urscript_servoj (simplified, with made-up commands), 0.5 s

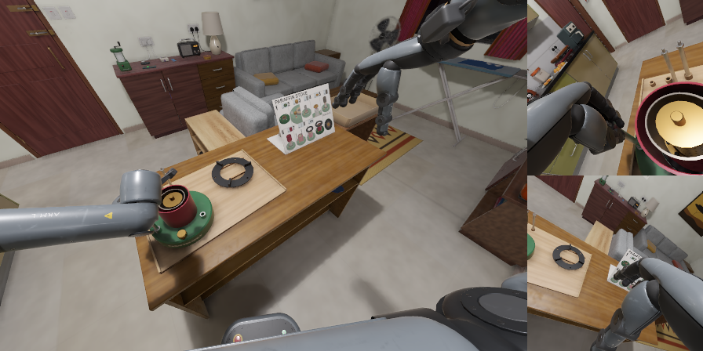R joints 36 91 6 114 -83 90 -157, 439 -244 486, 0 0 -100, 97 25 0, 96, tips 17 -13 122, 29 106 123, 6 107 125, -18 107 121. L joints 83 88 -108 139 48 -91 143, 461 324 178, 3 7 -100, -39 -92 -8, 0, tips 17 -37 123, 24 -54 125, 6 -54 124, -14 -43 57. Torso joints 705. Camera 129 -10 660, 68 -8 -73, -12 -99 0
right: servoj([0.6321, 1.5907, 0.1070, 1.9883, -1.4483, 1.5778, -2.7459])
right: rq_move(0)
right: set_thumb([0.017, -0.013, 0.122])
right: set_index([0.029, 0.106, 0.123])
right: set_middle([0.006, 0.107, 0.125])
right: set_ring([-0.018, 0.107, 0.121])
left: servoj([1.4484, 1.5277, -1.8929, 2.4213, 0.8375, -1.5963, 2.4958])
left: rq_move(254)
left: set_thumb([0.017, -0.037, 0.123])
left: set_index([0.024, -0.054, 0.125])
left: set_middle([0.006, -0.054, 0.124])
left: set_ring([-0.014, -0.043, 0.057])
set_torso([0.705])

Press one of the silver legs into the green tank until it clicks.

right: servoj([0.6394, 1.5913, 0.0980, 1.9869, -1.4486, 1.5764, -2.7455])
left: servoj([1.4371, 1.5176, -1.8962, 2.4107, 0.8275, -1.5896, 2.5017])
left: rq_move(255)
left: set_thumb([0.020, -0.062, 0.112])
left: set_index([0.023, -0.041, 0.118])
left: set_middle([0.006, -0.042, 0.117])
left: set_ring([-0.013, -0.043, 0.057])
